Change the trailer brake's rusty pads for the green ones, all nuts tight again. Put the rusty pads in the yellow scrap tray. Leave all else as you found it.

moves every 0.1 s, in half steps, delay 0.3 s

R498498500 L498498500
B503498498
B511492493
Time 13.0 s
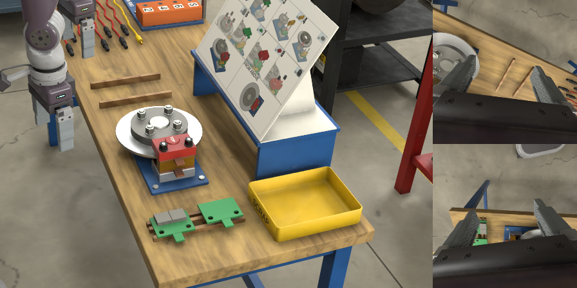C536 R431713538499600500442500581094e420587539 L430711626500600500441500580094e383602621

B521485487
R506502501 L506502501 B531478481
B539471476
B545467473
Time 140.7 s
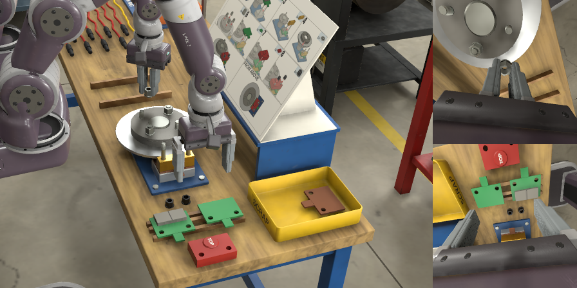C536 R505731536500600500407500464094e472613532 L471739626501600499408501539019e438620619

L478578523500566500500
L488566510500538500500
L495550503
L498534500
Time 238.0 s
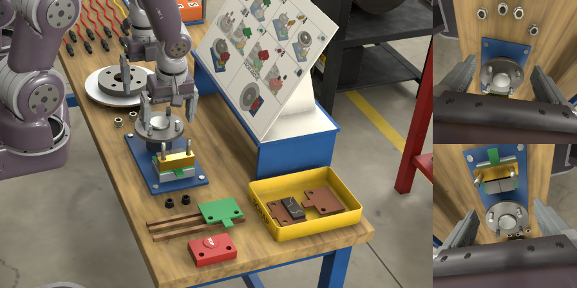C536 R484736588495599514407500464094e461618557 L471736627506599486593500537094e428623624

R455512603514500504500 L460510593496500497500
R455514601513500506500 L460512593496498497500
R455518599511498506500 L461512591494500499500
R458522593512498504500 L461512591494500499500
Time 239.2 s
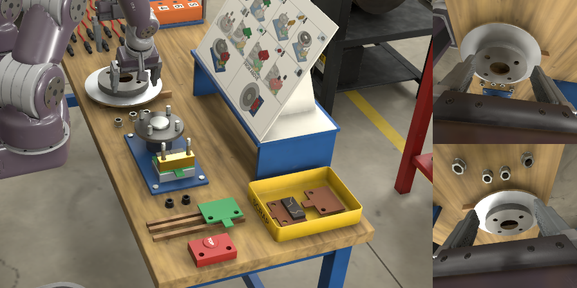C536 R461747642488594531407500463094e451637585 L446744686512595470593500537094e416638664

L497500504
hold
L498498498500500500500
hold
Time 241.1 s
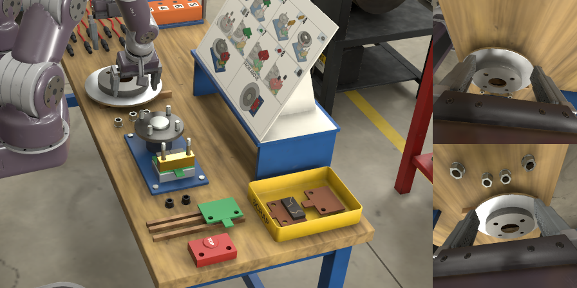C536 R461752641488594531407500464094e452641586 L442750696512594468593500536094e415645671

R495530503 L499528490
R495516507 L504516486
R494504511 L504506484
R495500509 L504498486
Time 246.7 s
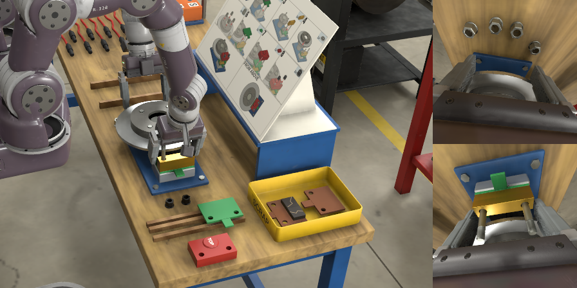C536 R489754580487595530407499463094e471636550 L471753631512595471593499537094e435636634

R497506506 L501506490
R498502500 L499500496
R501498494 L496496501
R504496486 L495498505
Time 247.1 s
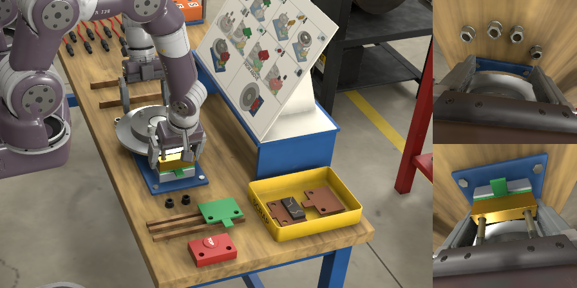C536 R489758580487595530407499463094e472640550 L471757631512595470593499537094e437639635

L497498506
R501500496
hold
hold
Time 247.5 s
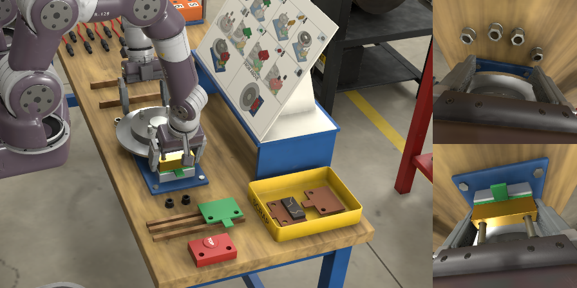C536 R489759579487594532407500463094e472641549 L470757631513594469593500537094e436640636

hold
L498498500
L498498502
R498498502
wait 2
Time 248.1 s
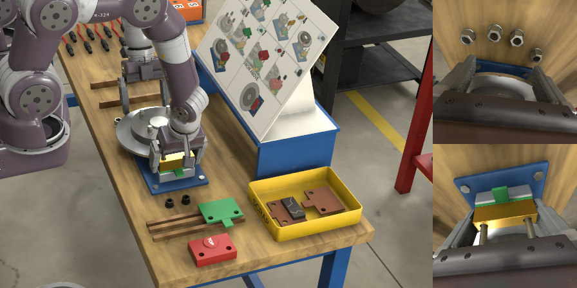C536 R490759578487594532407500463094e473641548 L470757632513594468593500537094e436640636

hold
R498486498 L498486500
R498472498 L498472500500498502500
R496448499 L498462500501480506500
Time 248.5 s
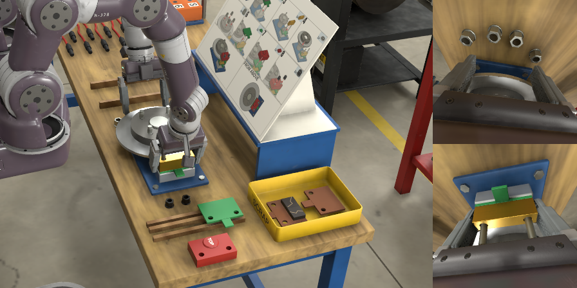C536 R490759578487594532407500463094e472641549 L470757632513594468593500537094e436640636

R496428499 L500460500504460513500
R498414498 L498462502503446521500
R501408492498500500500 L500466502499434524500
R513424464490500497500 L504468503501426522500
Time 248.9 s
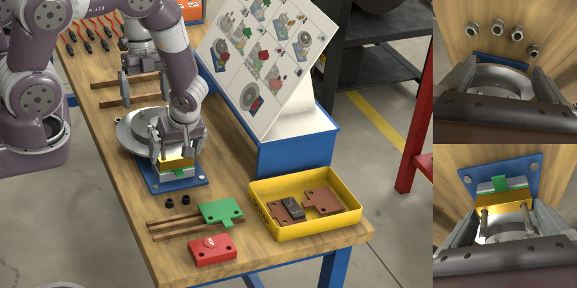C536 R489751578488594532407500463094e470636547 L470751632513595470588503547094e435636635

R526444433482500495500 L507468505503422523500
R533468412479500493500 L509472505503422523500
R538486402477500493500 L514478504503420521500
R539494401477500493500 L519486507503416519500
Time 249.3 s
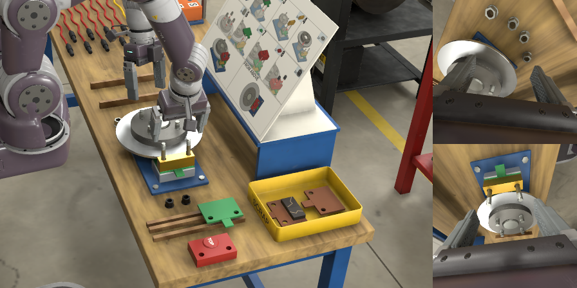C536 R491733573490595528407501464094e463621543 L471744633510597477551514585094e435628633

R536500402477500491500 L523498509503412519500
R533504410477502491500 L525508510506412515500
R530504419479502493500 L525516512508410513460
R520502442485500494500 L521524509506406513460
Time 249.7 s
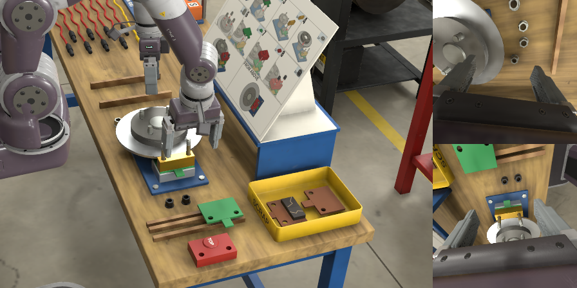C536 R498730555494599515407500463094e463617536 L474740634507598484497516599094e437623630

R513502466490500497500 L517530509506406511460
R505500482 L513532508509410507478
L509528505509420505500
L505520505508442503500
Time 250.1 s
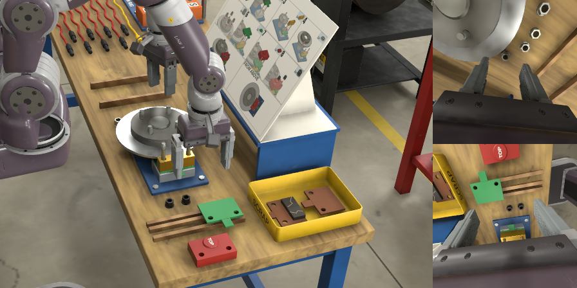C536 R505731538500600502407500464094e465617532 L480745637503600493426507567041e443627629

L504512503504464501500
L500504500502482500500
hold
hold
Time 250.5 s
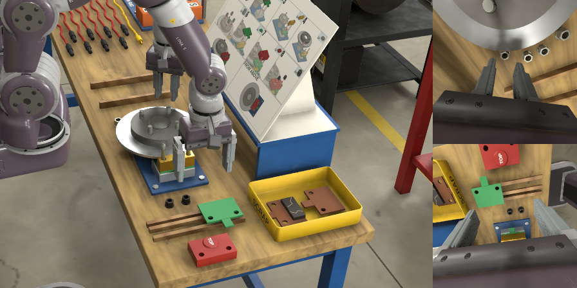C536 R506731536500600500407500464094e465617531 L483751638500600500402500521032e448632628

L498512502500494500500
L498530502500488500500
L498548502500488498500
L498558502500488498500
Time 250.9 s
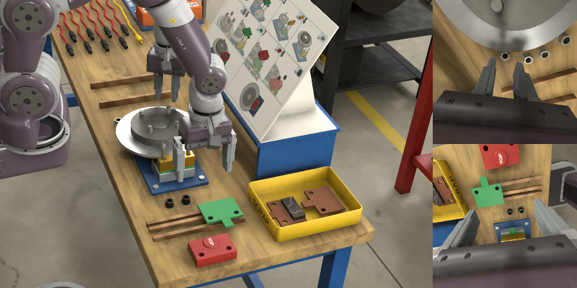C536 R506731536500600500407500464094e465617531 L483751638500600500401500516032e449633628

L498550502
L498532500
R498498500 L498514500
L496504499
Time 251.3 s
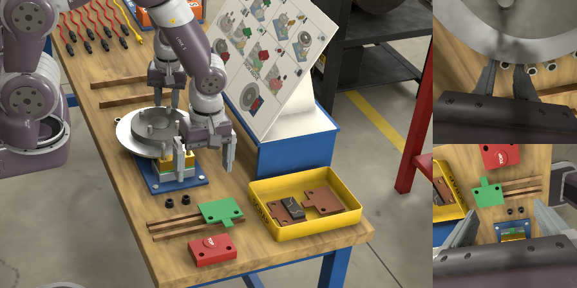C536 R506731536500600500407500464094e465617531 L482763639500600500400500506032e453641629

L498500500
hold
L498498500500498500469
L498498500
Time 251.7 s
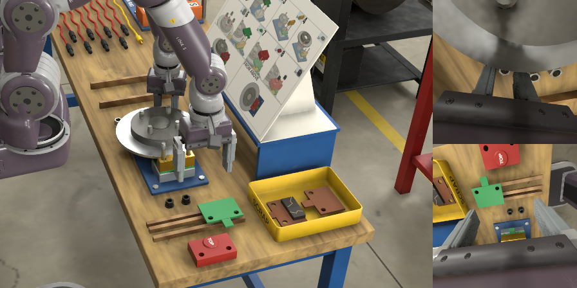C536 R506731536500600500407500464094e465617531 L482766638500600500400500506032e454645630

hold
hold
hold
hold
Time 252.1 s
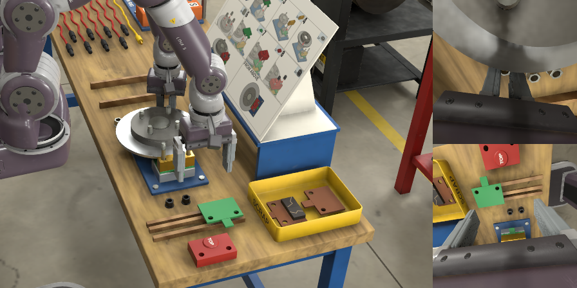C536 R506731536500600500407500464094e465617531 L482766638500600500400500505019e454645630

L498488500
L498472500
L498446500
L496426499500498500500
L493416491500480500500
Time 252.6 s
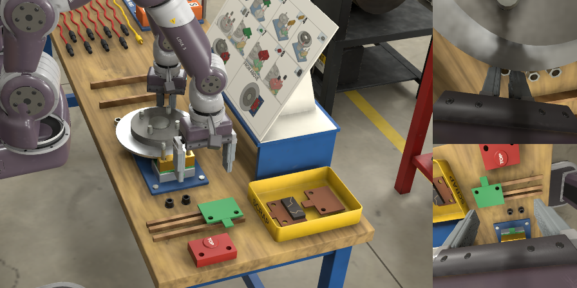C536 R506731536500600500407500464094e465617531 L482764638500600500400500505019e454644630

L487418478500456502500
L478432458498430502500
L470450439498410502500
L466464428500402500500
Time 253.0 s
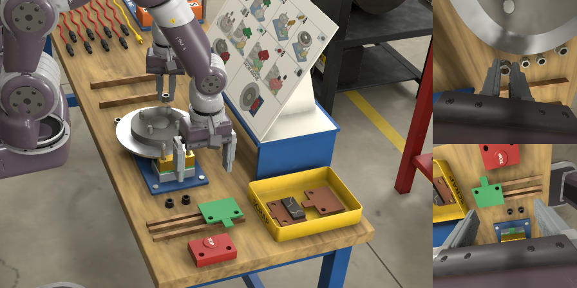C536 R506731536500600500407500464094e465617531 L482751638501600501400501499019e448632628

L462474426500402500500
L462486428498408500500
L467494435498418500500
L476498454498442502500
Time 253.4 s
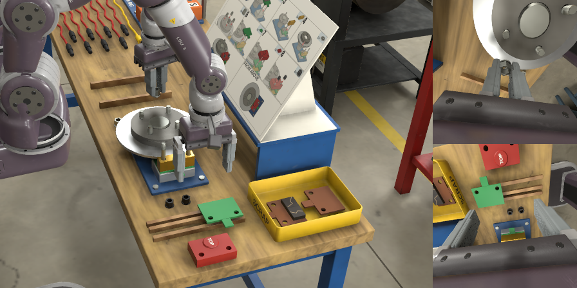C536 R506731536500600500407500464094e466617531 L476738623501600501426501433019e440622619

L484502473498464502500
L490502486500482500500
hold
hold
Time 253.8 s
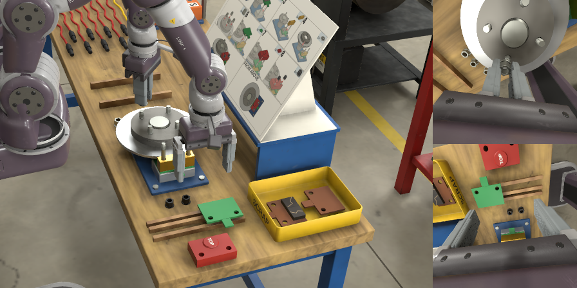C536 R506731536500600500407500464094e466617531 L470737611500600500469500405019e437618611

hold
L498500502
L498506502
L498508502
L498508502
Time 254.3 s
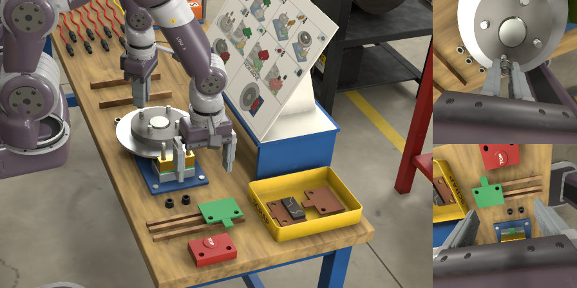C536 R506731536500600500407500464094e466617531 L469737610500600500474500403019e436618610

L498510502
L498510502
L498510502
L498510500
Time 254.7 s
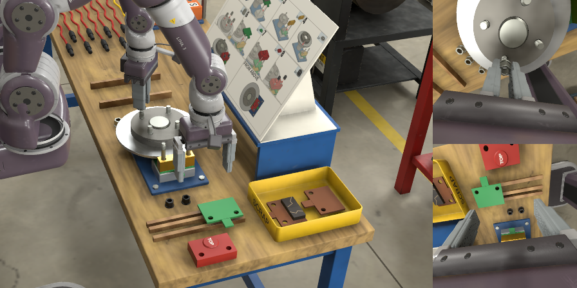C536 R506731536500600500407500464094e466617531 L469739610500600500474500403019e438619610

L498508500
L498508500
L498510500
L498510500
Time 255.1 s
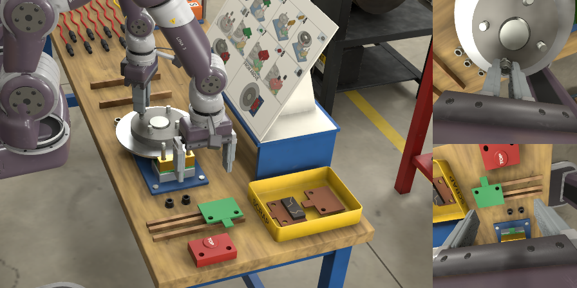C536 R506731536500600500407500464094e466617531 L469742611500600500474500403019e439621610

L498510500
L498506500
L498498500
hold
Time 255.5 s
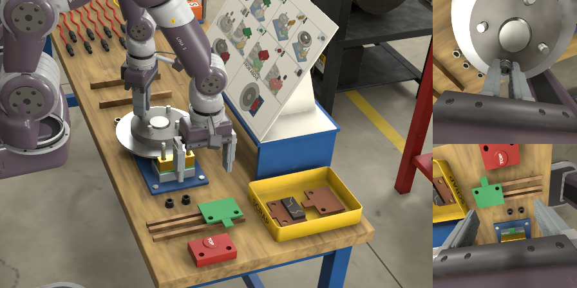C536 R506731536500600500407500464094e466617531 L469744611500600501474501403019e441623610

hold
hold
hold
hold
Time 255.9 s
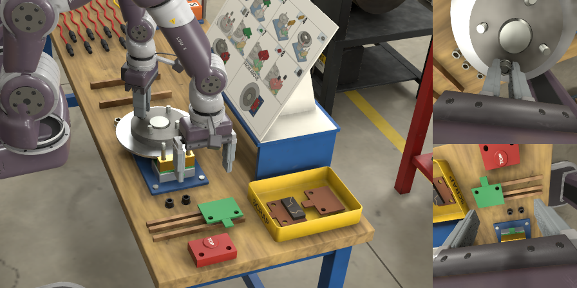C536 R506731536500600500407500464094e466617531 L470745611500600501474501403019e441623610

L496498499498546500500
L496498499498592500500
L496498499500606500500
L496498499500608500500
L496498499500608502500
L496500501500608502500
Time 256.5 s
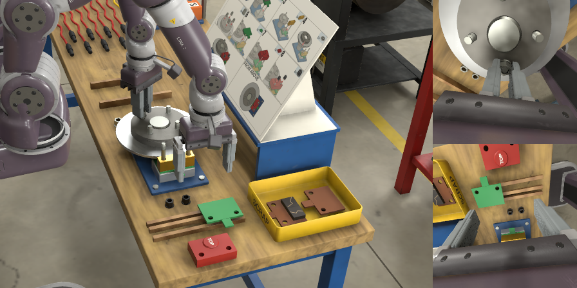C536 R506732536500600500407500464094e466617531 L470745611500600500434500425019e441623610

L498500502500606500500
L498500502500608500500
L498500502500608502500
L498500502500608502500
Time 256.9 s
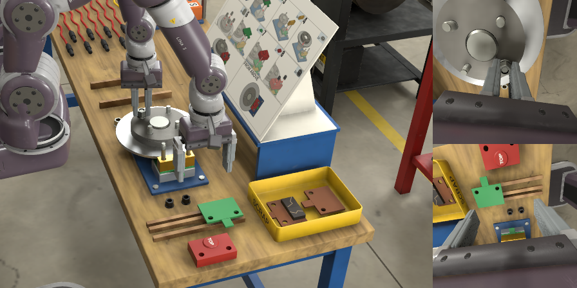C536 R506731536500600500407500464094e465617531 L469745611500600500400500498019e441623610

L498500502500606500500
L500500502500608500500
L500500500500608500500
L500500500500608500500
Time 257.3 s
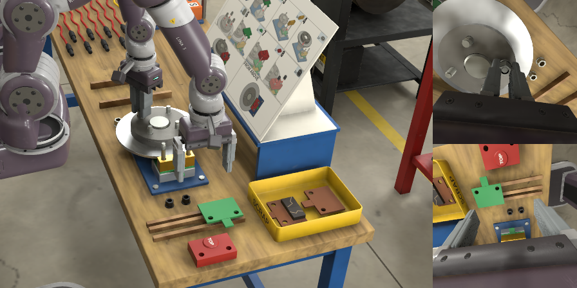C536 R506731536500600500407500464094e466617531 L469745611500600500431500572019e441623611

L500500500500608500500
L500500500500608500500
L500500500500608500500
L500500500500608500500
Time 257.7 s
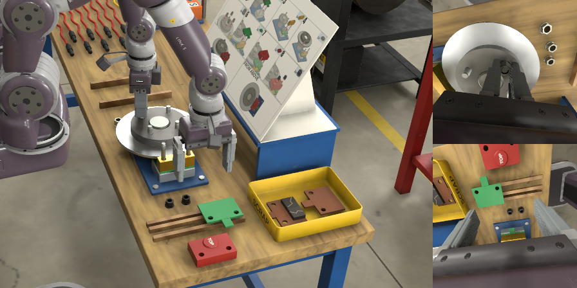C536 R506731536500600500407500464094e466617531 L469745611500600500507500600019e441624611

L500500498500608500500
L500500498500608500500
L500500498500608500500
L498500498500608500500
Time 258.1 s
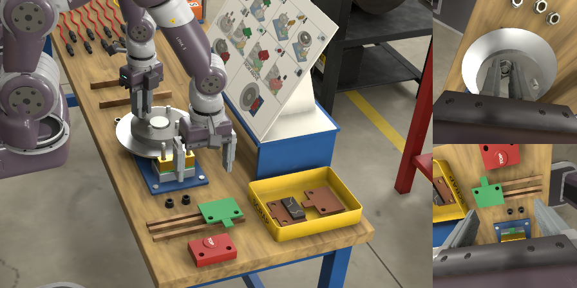C536 R506731536500600500407500464094e466617531 L469745611500600500571500570019e441624611

L498500498498606500500
L498500498498608500500
L498500498500610500500
L498500498500608500500
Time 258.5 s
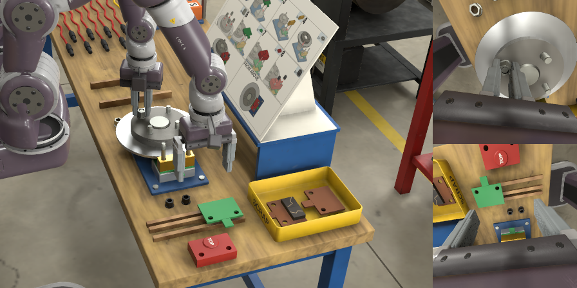C536 R506731536500600500407500464094e466617531 L469745611500600500599500484019e441624610

L498502498498608500500
L496502497500600500513
L496502497500558500500
L496502499498510502500
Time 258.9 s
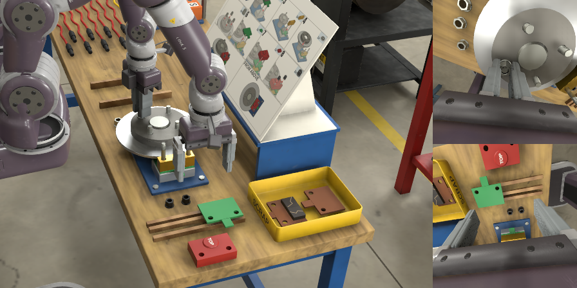C536 R506731536500600500407500464094e466617531 L470745611500600500554500416019e441624610

L500498500498454500500
L498498500500410498500
L498498500500394500500
L498498502500392500500
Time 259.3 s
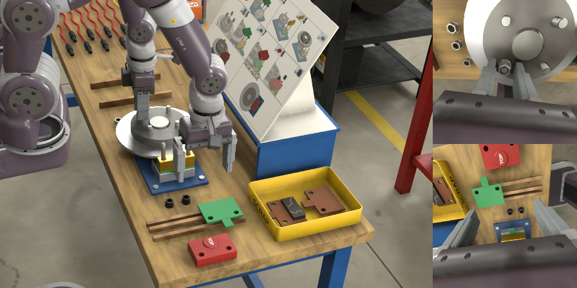C536 R506732536500600500407500464094e466617531 L469746611500600500528500404032e441624610

L498498502500392500500
L498498500500392500500
L498498500500392500500
L498498500500392500500
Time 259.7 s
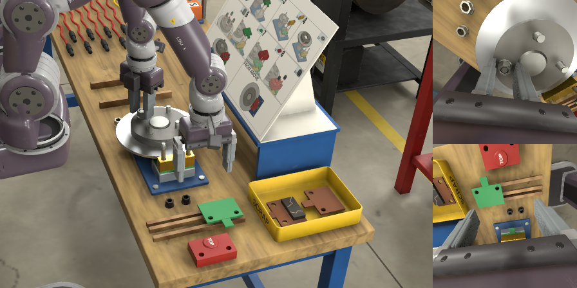C536 R506731536500600500407500464094e466617531 L469745611500600500588500453032e441624611

L498500502500392500500
L498500502502392500500
L496498499500392500500
L498498500500392500500
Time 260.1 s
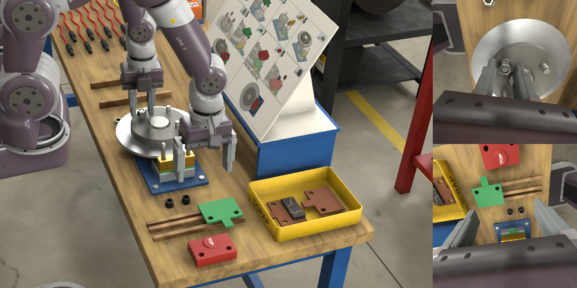C536 R506731536500600500407500464094e466617531 L470745611500600500594500534032e441624611

L498500502500392500500
L498500500500392500500
L498498500500392500500
L498498500500392500500
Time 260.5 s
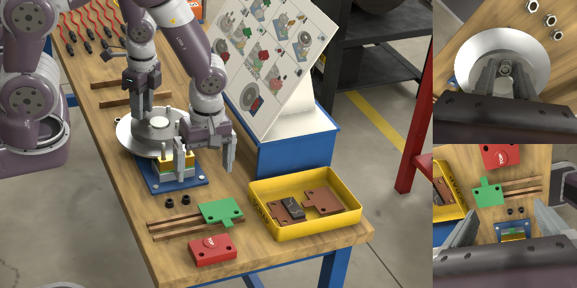C536 R506731536500600500407500464094e466617531 L470745611500600500538500593032e441624610

L498498500500392498500
L498498502500392498500
L498498502500392500500
L498498500500390500500
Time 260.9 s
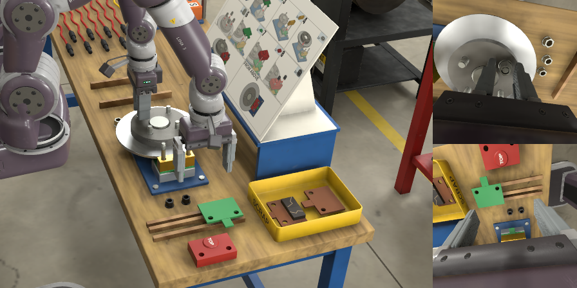C536 R506731536500600500407500464094e466617531 L470745611500600500456500590032e441624610

L498500500500390500500
L498500500500392498500
L498498500500392498500
L498498500500396500500
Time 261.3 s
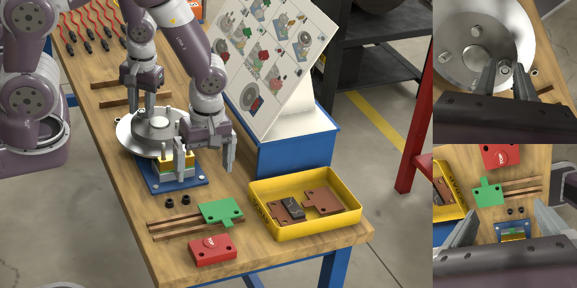C536 R506731536500600500407500464094e466617531 L470745611500600500404500528032e441624610

L498498502500418500500
L498498502500444498469
L498498500500470498500
L498498500500488500500
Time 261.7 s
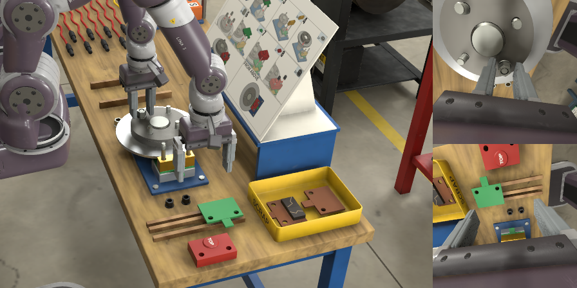C536 R506731536500600500407500464094e466617531 L469746610500600500413500451032e441624610

hold
hold
L498498500500546500500
L498498500500590500500
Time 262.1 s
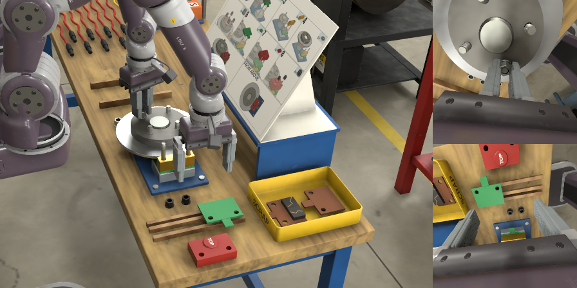C536 R506731536500600500407500464094e466617531 L469745611500600500425500434019e441624610

L498498500500604500500
L498498500500604500500
L498498500500604500500
L498498500500604500500
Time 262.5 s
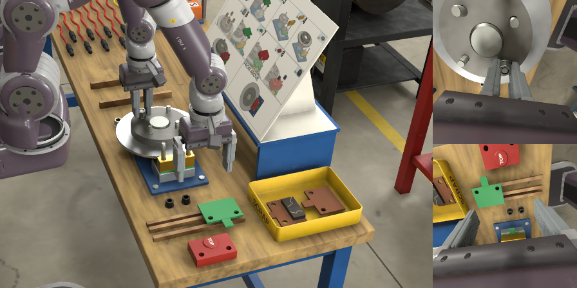C536 R506731536500600500407500464094e466617531 L469745611500600500407500463019e441624610

L498498500500604500500
L498498500500604502500
L498498500500604502500
L498498500500604500500
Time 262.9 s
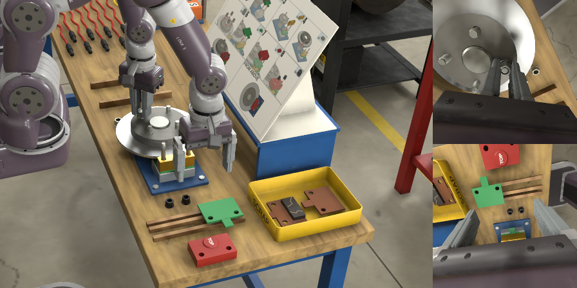C536 R506731536500600500407500464094e466617531 L469746611500600500414500550019e441624610

L498498500500604500500
L498498500500604500500
L498498500500604500500
L498498500500604500500
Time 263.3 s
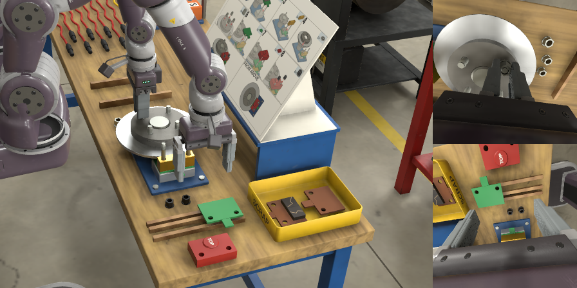C536 R506731536500600500407500464094e466617531 L469746611500600500476500597019e441624611

L498498498500604500500
L498498498500604500500
L498498498500604500500
L498498498500604500500
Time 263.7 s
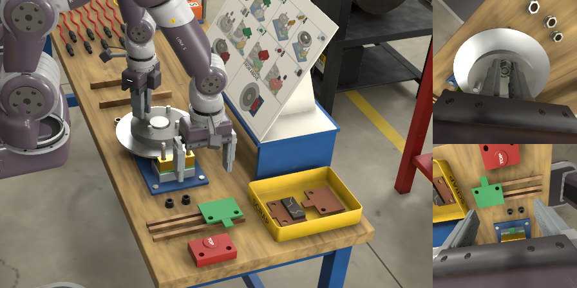C536 R506731536500600500407500464094e466617531 L469746611500600500553500585019e441624611

L498498498500606500500
L498498498500604500500
Re498500500 L498498498500604500500e508498499
L498498498500606500500
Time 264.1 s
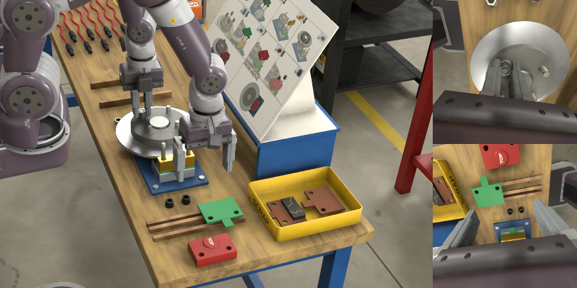C536 R506731536500600500407500464094e466617531 L469746611500600500598500520019e441624611

L498498498500604500500
L498498498500604500500
L498498498500604500500
L498498498500596500513
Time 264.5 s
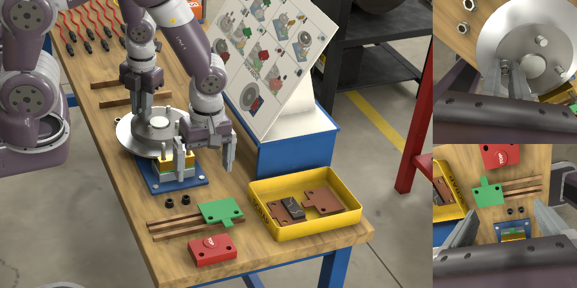C536 R506732536500600500407500464094e465617531 L469746611500600500582500443019e442624611

L498498500500558500500
L498498500500508500500
L496500499500454500500
L496500499500412500500
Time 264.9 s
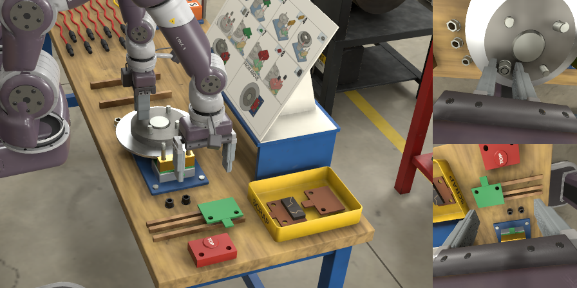C536 R506731536500600500407500464094e465617531 L470746611500600500523500403032e442624610

L498498502500394500500
L498498502500392500500
L498500500500390500500
L498500500500392500500
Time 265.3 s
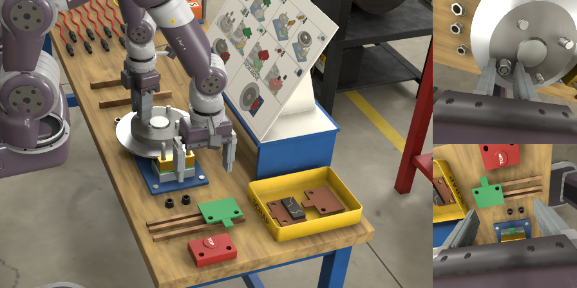C536 R506732536500600500407500464094e465617531 L469746610500600500561500421032e442624610

L498498500500392500500
L498498502500392500500
L498498502500392500500
L498498500500392500500
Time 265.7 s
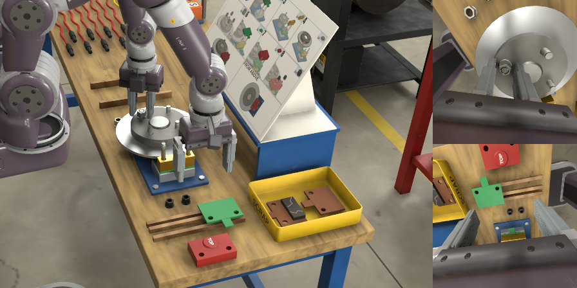C536 R506732536500600500407500464094e465617531 L470746610500600500600500493032e442624610

L498498500500392500500
L498500500500392500500
L498500500500394500500
L498498502500392500500
